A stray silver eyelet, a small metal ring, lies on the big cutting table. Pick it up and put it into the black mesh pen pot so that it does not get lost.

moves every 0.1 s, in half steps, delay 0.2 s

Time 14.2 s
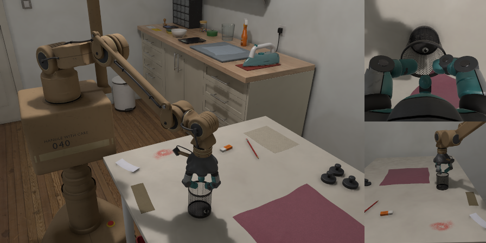C528 R515668461500600500589500545029t500475610i521512610m479512610e438572522

R497446503
R491428506
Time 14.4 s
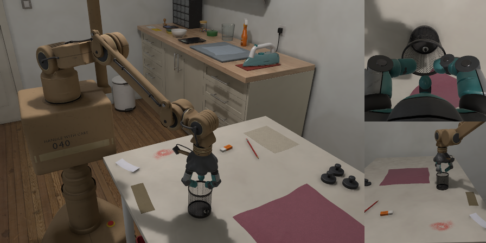C528 R514666461500600500590500545033t500473610i523513610m477513610e438571523

R488414509
R488416509
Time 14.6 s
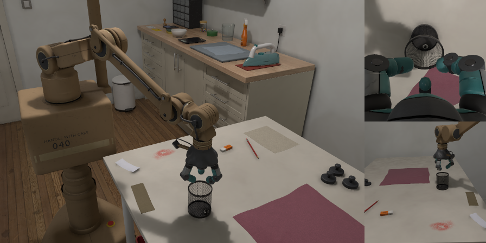C528 R514658462500600500590500545043t500468610i527516610m473516610e436564524

R490436509
R493462506
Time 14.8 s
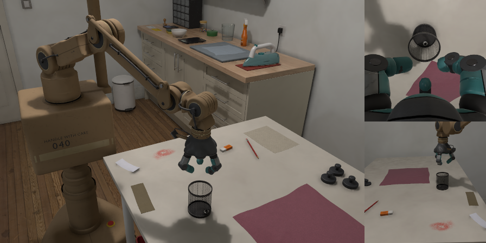C528 R512649463500600500590500545044t500467610i528516610m472516610e434557526

R497484503
hold
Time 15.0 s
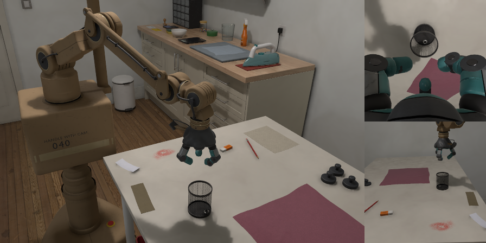C528 R512645464500600500590500545044t500467610i528516610m472516610e433555526

hold
hold
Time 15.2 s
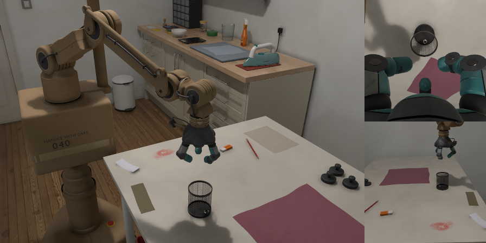C528 R512644464500600500590500545044t500467610i528516610m472516610e432554527

hold
hold
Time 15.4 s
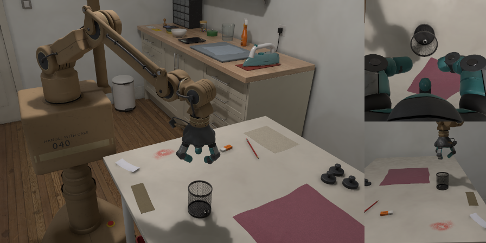C528 R512644464500600500590500545044t500467610i528516610m472516610e432554527

hold
hold
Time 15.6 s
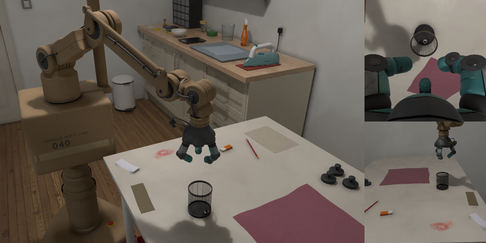C528 R512644464500600500590500545044t500467610i528516610m472516610e432554527

hold
hold
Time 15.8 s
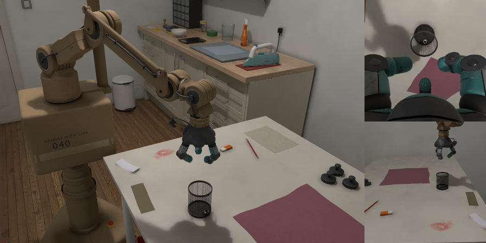C528 R512644464500600500590500545044t500467610i528516610m472516610e432554527

done
